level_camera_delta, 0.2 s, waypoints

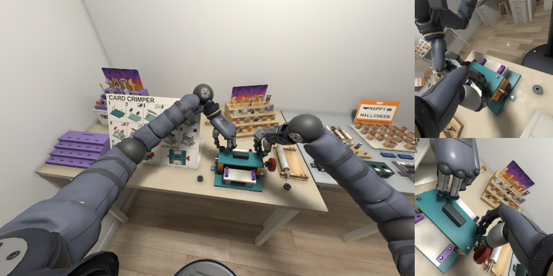R 210 407 372, 0 100 0, -14 0 99, 21, tips 14 28 125, 24 64 125, 6 64 125, -10 40 66, -21 39 60. L 62 407 393, 0 100 0, -81 1 58, 22, tips 15 -27 124, 24 -64 125, 6 -64 125, -9 -40 66, -21 -39 60. Base. Camera 522, 0 67 74, 100 0 0

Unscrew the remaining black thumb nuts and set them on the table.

R499499500500493500481t503526490i499490497m499491496r500500495l500500497 L500499499500494500481t503475492i499510496m500510496r500500495l501499496 B500500500
